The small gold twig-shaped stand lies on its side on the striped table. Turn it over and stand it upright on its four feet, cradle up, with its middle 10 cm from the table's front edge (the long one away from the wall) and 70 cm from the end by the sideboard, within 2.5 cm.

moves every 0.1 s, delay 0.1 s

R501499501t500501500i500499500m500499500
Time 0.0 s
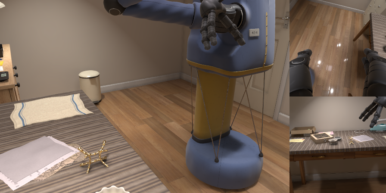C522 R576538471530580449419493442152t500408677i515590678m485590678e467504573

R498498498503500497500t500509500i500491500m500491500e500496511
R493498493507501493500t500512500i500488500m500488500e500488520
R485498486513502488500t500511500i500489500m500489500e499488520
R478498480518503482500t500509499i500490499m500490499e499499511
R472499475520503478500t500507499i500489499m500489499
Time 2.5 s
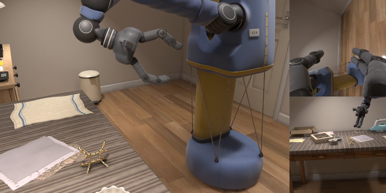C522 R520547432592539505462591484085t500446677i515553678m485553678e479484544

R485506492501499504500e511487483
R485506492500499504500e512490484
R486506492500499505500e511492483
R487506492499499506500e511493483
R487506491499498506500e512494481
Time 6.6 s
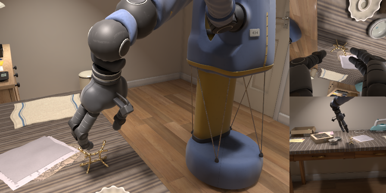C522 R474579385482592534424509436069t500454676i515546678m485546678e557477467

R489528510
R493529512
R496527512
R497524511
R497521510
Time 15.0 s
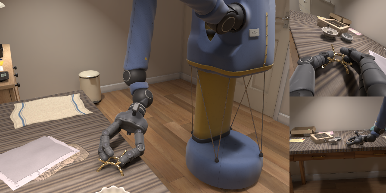C522 R481607396471532410406475522025t500476676i515516675m485531679e511467504

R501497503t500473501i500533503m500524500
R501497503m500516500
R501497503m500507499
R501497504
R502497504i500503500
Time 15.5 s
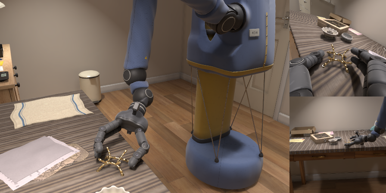C522 R481606397471532410406475522083t500447677i515550679m485554678e511466504

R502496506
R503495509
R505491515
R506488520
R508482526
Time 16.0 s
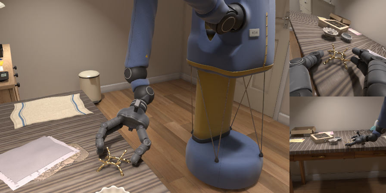C522 R482605401471532410406475522084t500446677i515553679m485553678e512464504

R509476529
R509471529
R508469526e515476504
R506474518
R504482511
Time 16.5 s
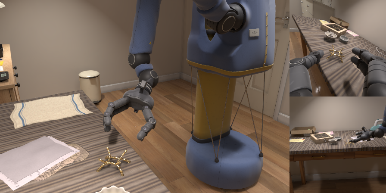C522 R487592415470532410406475522084t500446677i515553679m485553678e520450507

R501491505
R500496503
hold
hold
hold
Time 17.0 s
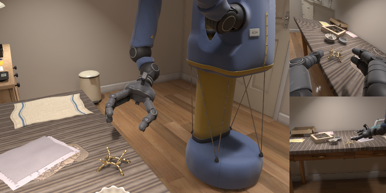C522 R488588418470532410406475522084t500446677i515553679m485553678e522446508

hold
hold
hold
hold
hold
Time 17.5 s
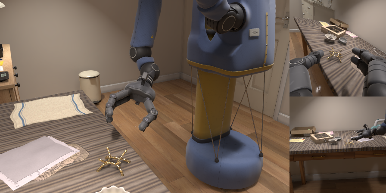C522 R488588418470532410406475522084t500446677i515553679m485553678e522446508

hold
hold
hold
hold
hold
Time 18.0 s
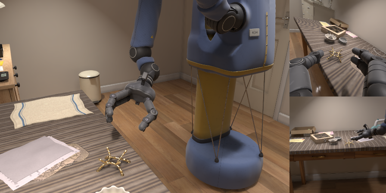C522 R488588418470532410406475522084t500446677i515553679m485553678e522446508

done
